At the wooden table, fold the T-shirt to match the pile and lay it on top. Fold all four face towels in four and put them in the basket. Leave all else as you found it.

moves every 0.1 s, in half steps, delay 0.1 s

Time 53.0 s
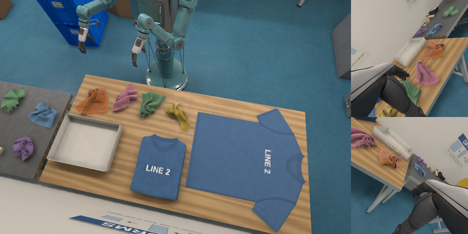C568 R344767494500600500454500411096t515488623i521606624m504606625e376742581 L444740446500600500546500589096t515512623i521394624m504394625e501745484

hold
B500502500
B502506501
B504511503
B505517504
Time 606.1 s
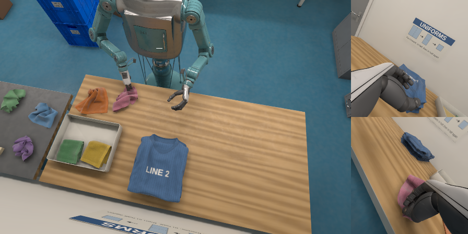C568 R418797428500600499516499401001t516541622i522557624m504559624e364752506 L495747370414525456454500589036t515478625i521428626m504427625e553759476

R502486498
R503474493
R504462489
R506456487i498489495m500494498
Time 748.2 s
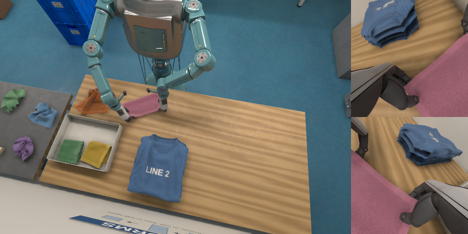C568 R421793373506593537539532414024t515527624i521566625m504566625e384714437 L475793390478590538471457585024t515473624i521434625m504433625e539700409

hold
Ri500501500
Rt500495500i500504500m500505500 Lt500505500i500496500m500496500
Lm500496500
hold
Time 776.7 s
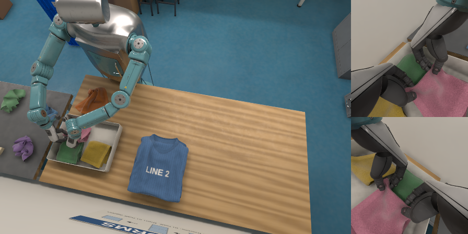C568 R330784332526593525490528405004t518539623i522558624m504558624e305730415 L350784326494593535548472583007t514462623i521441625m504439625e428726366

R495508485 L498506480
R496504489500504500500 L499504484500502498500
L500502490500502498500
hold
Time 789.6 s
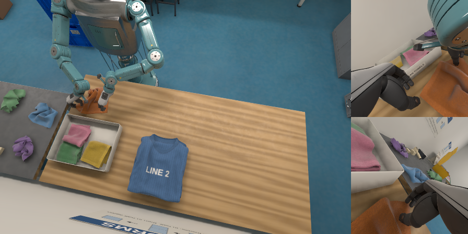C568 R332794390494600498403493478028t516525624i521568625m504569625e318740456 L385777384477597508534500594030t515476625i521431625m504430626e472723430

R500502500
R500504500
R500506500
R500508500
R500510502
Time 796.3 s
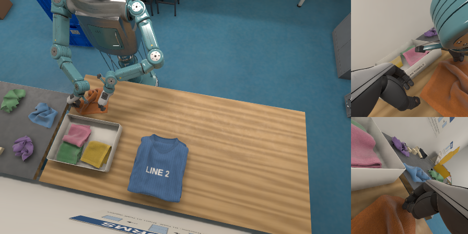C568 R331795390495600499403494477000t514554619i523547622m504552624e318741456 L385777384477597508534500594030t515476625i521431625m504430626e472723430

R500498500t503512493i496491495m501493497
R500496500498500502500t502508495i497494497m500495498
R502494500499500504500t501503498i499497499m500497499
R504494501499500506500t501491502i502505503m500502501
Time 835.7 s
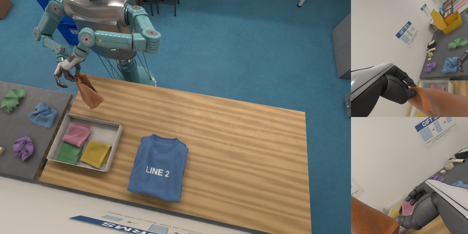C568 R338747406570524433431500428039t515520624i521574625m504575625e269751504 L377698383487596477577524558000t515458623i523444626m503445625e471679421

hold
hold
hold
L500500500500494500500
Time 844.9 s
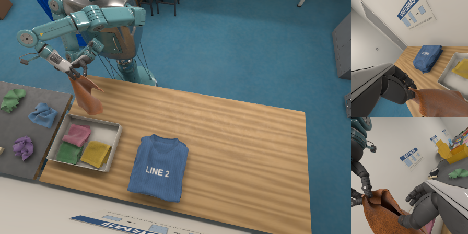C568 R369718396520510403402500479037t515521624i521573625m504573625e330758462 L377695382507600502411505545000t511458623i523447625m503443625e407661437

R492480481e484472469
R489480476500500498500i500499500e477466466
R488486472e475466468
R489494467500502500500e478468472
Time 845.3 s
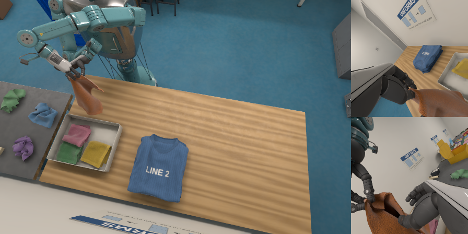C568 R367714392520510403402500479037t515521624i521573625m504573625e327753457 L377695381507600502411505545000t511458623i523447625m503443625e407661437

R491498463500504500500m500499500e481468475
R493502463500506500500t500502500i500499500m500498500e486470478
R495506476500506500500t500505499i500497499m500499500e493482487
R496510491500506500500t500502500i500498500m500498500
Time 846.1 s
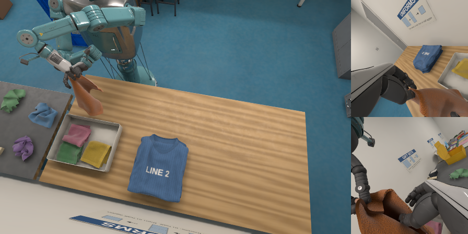C568 R364718383513510401401500487027t516527624i521568625m504570625e323747452 L377695382507600502411505545000t511458623i523447625m503443625e407661437

R498530500t499496501i500502501m500499501
R500522500500502500500t500502500i500498500m500499500
Rt500508498i500495498m500497499
R500504500t500498501i500501500m500499500
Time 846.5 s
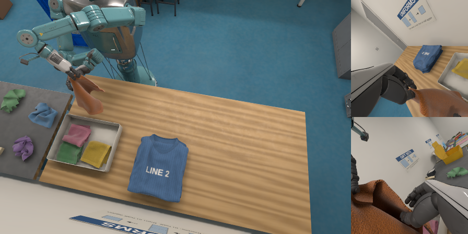C568 R364724383511510401401500489024t515529624i521566625m504568625e323750454 L377695382507600502411505545000t511458623i523447625m503443625e407661437

hold
hold
hold
hold
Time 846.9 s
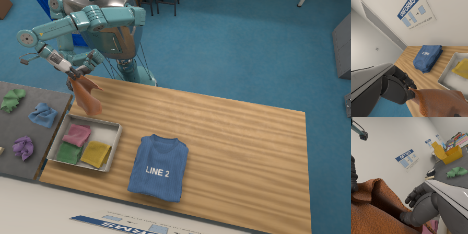C568 R364724383511510401401500489024t515528624i521567625m504567625e323751455 L377695382507600502411505545000t511458623i523447625m503443625e407661437

hold
hold
hold
hold
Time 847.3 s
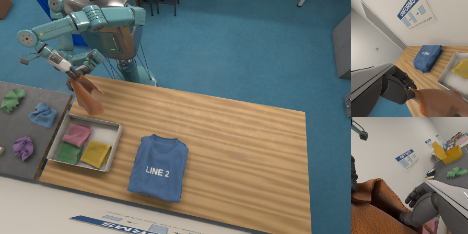C568 R364724383511510401401500489025t515527625i521567625m504567625e323751455 L377695381507600502411505545000t511458623i523447625m503443625e407661437

hold
hold
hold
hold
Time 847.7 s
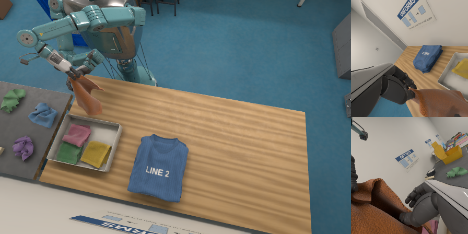C568 R364724383511510401401500489025t515527625i521567625m504567625e323751455 L377695381507600502411505545000t511458623i523447625m503443625e407661437

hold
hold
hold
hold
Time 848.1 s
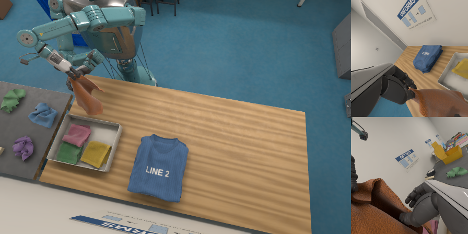C568 R364724383511510401401500489025t515527625i521567625m504567625e323751455 L377695381507600502411505545000t511458623i523447625m503443625e407661437

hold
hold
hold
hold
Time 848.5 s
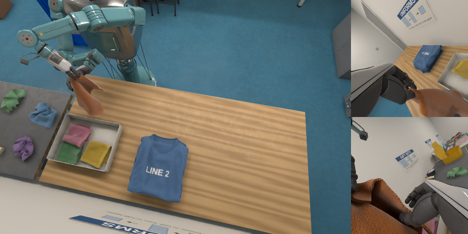C568 R364724383511510401401500489025t515527625i521567625m504567625e323751455 L377695381507600502411505545000t511458623i523447625m503443625e407661437

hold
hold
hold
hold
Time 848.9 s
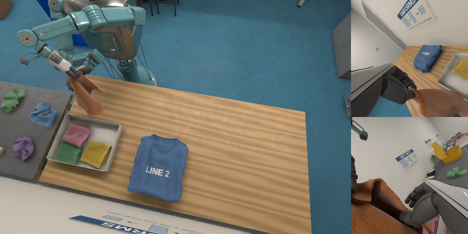C568 R364724383511510401401500489025t515527625i521567625m504567625e323751455 L377695381507600502411505545000t511458623i523447625m503443625e407661437

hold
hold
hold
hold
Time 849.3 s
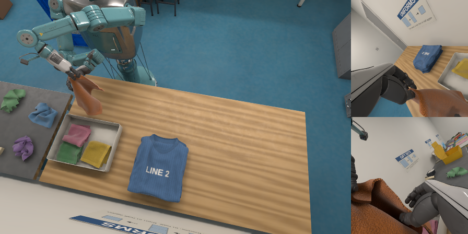C568 R364724383511510401401500489025t515527625i521567625m504567625e323751455 L377695381507600502411505545000t511458623i523447625m503443625e407661437

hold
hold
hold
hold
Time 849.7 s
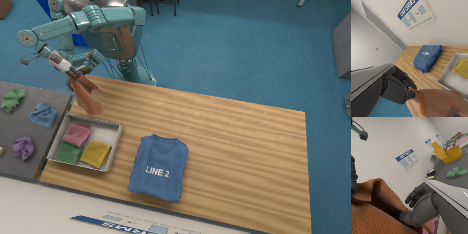C568 R364724383511510401401500489025t515527625i521567625m504567625e323751455 L377695381507600502411505545000t511458623i523447625m503443625e407661437

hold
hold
R498506500
R496514501500502500500i500499500m500499500
R496524503e506524519
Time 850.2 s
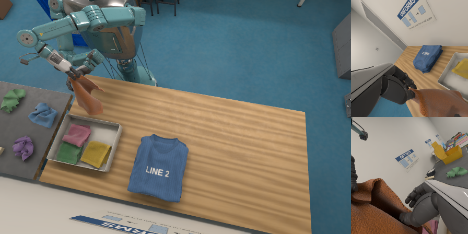C568 R364725383511510401401500489025t515527625i521567625m504567625e323751455 L377695381507600502411505545000t511458623i523447625m503443625e407661437

R495532503500502500500t500501500e510532529
R494534501e505528527
R492532502500502500500i500501500e503524526
R493534504i500499500m500499500e506526529
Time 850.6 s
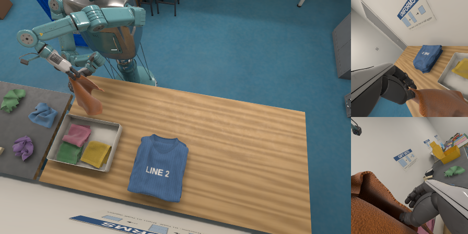C568 R363731384510510401400500490024t515527625i521566625m504567625e324756460 L377695382507600502411505545000t511458623i523447625m503443625e407661437

R493534504500502502500e505524527
R491534504500504500500e505520526
R491532504500504500500t500501500i500501500e502516520
R493530504i500500501
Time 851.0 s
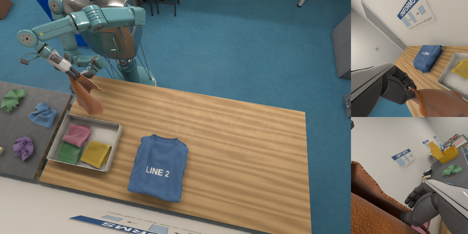C568 R361738384508510401400500492023t515528625i521565625m504566625e325761465 L377695382507600502411505545000t511458623i523447625m503443625e407661437

R493526504500502500500
R495520503500502500500i500499500
R496514503500502500500
hold
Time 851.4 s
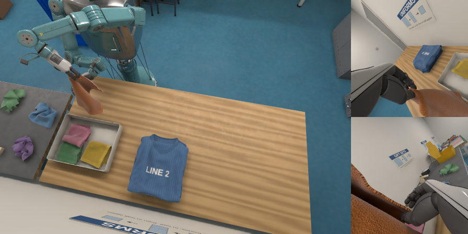C568 R359743385506510401400500494022t516529625i521566626m504566625e324763468 L377695381507600502411505545000t511458623i523447625m503443625e407661437

hold
hold
hold
hold
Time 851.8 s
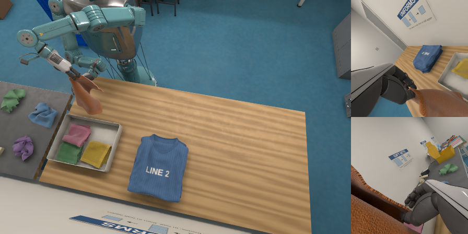C568 R359744385505510401400500494022t516529625i521565625m504566625e324763469 L377695381507600502411505545000t511458623i523447625m503443625e407661437

hold
hold
hold
hold
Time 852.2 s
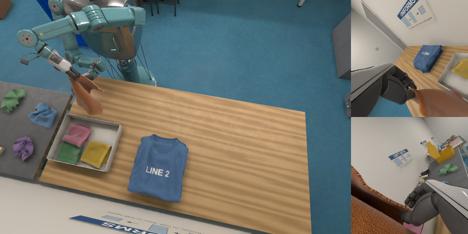C568 R359744385505510401400500494022t516529625i521565625m504566625e324763468 L377695381507600502411505545000t511458623i523447625m503443625e407661437

hold
hold
hold
hold
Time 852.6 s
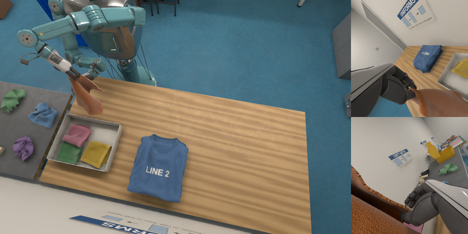C568 R359744385505510401400500494022t516529625i521565625m504566625e324763468 L377695381507600502411505545000t511458623i523447625m503443625e407661437

hold
Rt500503500i500498500m500498500
Rt500504499m500499500
Rt501512497i500493498m500496499
Rt500502500i500499500m500499500
Rt500507498i500495499m500497499
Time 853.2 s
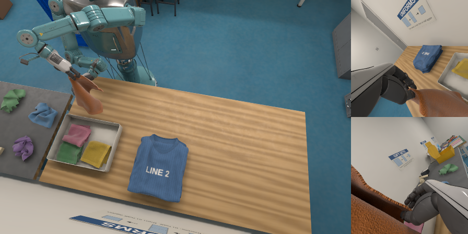C568 R359744385505510401400500494015t516533624i521562625m504564625e324763468 L377695381507600502411505545000t511458623i523447625m503443625e407661437

Rt499496501i500502501m500500501
Rt500501500i500499500m500499500
Rt501511497i500493498m500496499
Rt500498501i500501500m500499500
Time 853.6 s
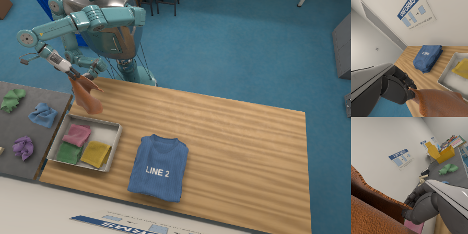C568 R359744385505510401400500494011t516535623i521561625m504562625e324763468 L377695381507600502411505545000t511458623i523447625m503443625e407661437

Rt500507498i500495499m500496499
Rt501510496i499492497m500495498
Rt502522490i499485494m500492496
Rt503524489i499484493m500492497
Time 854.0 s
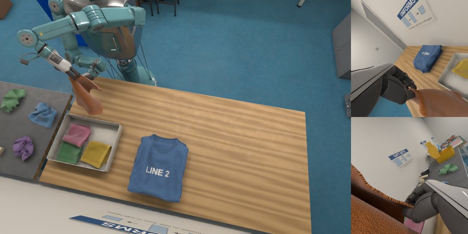C568 R359744385505510401400500494001t516541622i521557624m504558624e324763468 L377695381507600502411505545000t511458623i523447625m503443625e407661437

Rt503523489i499484493
hold
Rt503523488i499482492m501495498
Rm501494498
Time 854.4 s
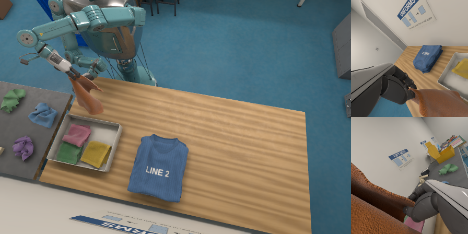C568 R359744385505510401400500494000t516543622i520557624m504554623e324763468 L377695381507600502411505545000t511458623i523447625m503443625e407661437

hold
Rt503524488i500481492
hold
Rm500494497
Rt503524488i492487494m500493497
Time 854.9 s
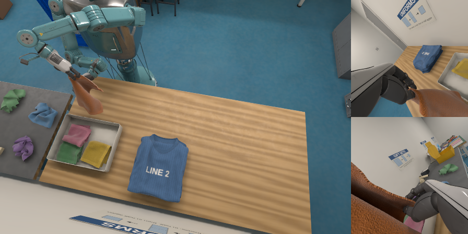C568 R359744385505510401400500494000t516544622i527552623m505554623e324763468 L377695381507600502411505545000t511458623i523447625m503443625e407661437

Ri492488495
Ri494486494
Ri499483492
Rm501492497
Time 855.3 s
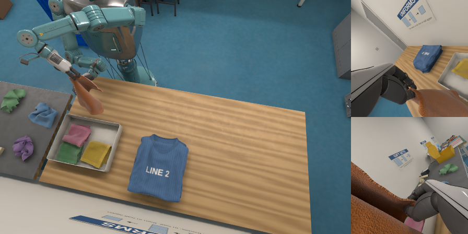C568 R359744385505510401400500494000t514545622i522553624m504554623e324763468 L377695382507600502411505545000t511458623i523447625m503443625e407661437

Rt504524488
hold
hold
hold
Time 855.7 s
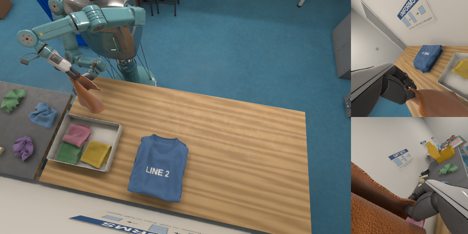C568 R359744385505510401400500494000t513545622i520553624m504554624e324763468 L377695382507600502411505545000t511458623i523447625m503443625e407661437

Ri500482492
hold
Rm500491496
hold
